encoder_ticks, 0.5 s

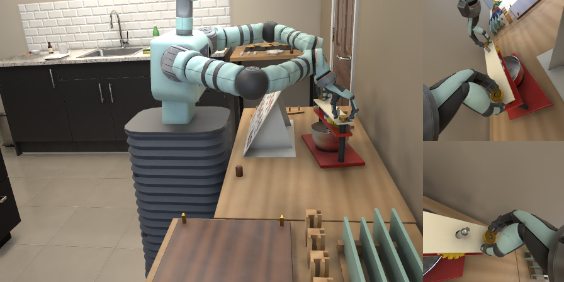R joints 73 55 -60 98 81 -105 113, 584 -217 176, -1 0 -100, 92 -40 -1, 31, tips 13 18 105, 20 61 106, 6 61 105. L joints 89 48 -79 89 110 -54 8, 542 38 174, 0 1 -100, -44 90 1, 30, tips 12 -19 104, 21 -62 106, 6 -61 105. Torso joints 266. Base. Camera 391 -1502 605, -18 91 -36, 98 16 -7
2883,2674,1364,3160,2968,853,3333,31,13,18,105,20,61,106,6,61,105,3061,2593,1145,3064,3305,1436,2139,30,12,-19,104,21,-62,106,6,-61,105,266,0,0,2048

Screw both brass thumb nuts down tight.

2782,2742,1488,3105,3098,1236,2432,36,13,16,105,20,64,105,6,63,105,3232,2530,954,3187,2983,1215,3266,35,13,-16,105,20,-63,105,6,-63,105,265,0,0,2048
